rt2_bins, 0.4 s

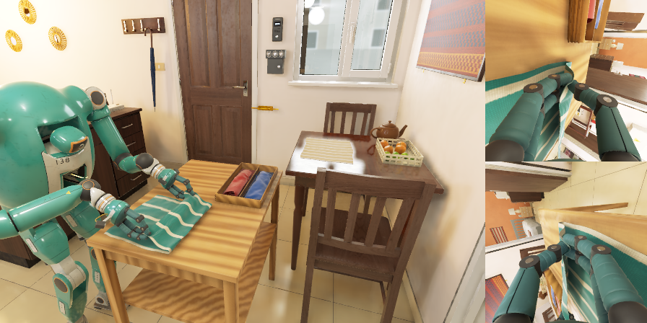R 551 -131 812, 85 0 -53, -53 -1 -85, 0, tips 0 -5 146, 12 4 148, -12 4 146. L 571 130 813, 85 -1 -52, 52 0 85, 0, tips 0 10 146, 12 0 146, -12 0 147. Base. Camera 1076 -694 1356, -29 87 -39, 95 31 -1

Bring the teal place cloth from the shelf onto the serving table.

0 112 129 115 128 128 128 255 128 128 128 128 128 128 128 128 128 113 130 115 128 128 128 255 128 128 128 128 128 128 128 128 128 128 128 128
